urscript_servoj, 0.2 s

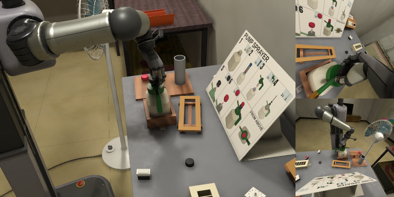R joints 104 29 60 104 -97 -94 157, 463 -115 183, 0 8 -100, 11 -99 -8, 33, tips 12 16 105, 20 60 105, 5 63 106, -8 34 56. Torso joints 847. Base. Camera 131 -1023 796, 24 77 -59, 93 -35 -8
servoj([1.8127, 0.5119, 1.0456, 1.8221, -1.6993, -1.6473, 2.7319])
rq_move(152)
set_thumb([0.012, 0.016, 0.105])
set_index([0.020, 0.060, 0.105])
set_middle([0.005, 0.063, 0.106])
set_ring([-0.008, 0.034, 0.056])
set_torso([0.847])
set_base([0.000, 0.000, 0.0000])

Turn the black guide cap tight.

servoj([1.7935, 0.4906, 1.0597, 1.7582, -1.6156, -1.6794, 2.8338])
rq_move(200)
set_thumb([0.014, 0.024, 0.104])
set_index([0.020, 0.059, 0.104])
set_middle([0.004, 0.056, 0.104])
set_ring([-0.008, 0.034, 0.055])
